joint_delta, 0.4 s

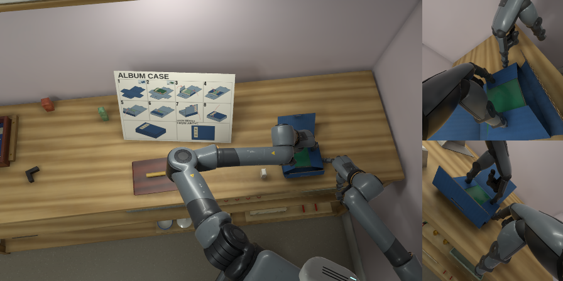R joints 44 36 -58 105 41 -56 22, 563 36 813, 5 4 -100, 65 76 7, 70, tips 17 -13 122, 29 104 124, 6 43 75, -13 40 67. L joints 41 69 -57 114 59 -45 21, 574 178 822, 0 0 -100, -80 60 0, 54, tips 16 2 124, 28 -91 125, 6 -44 73, -13 -40 65. Torso joints 589. Base. Camera -55 186 2209, 32 20 -93, 53 -85 0

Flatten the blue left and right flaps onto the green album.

R506493492492510495492499t500500501i500502499m500500500r500499500 L502495496493501497497502t500500500i501497499m500500500r500500500 B500500501
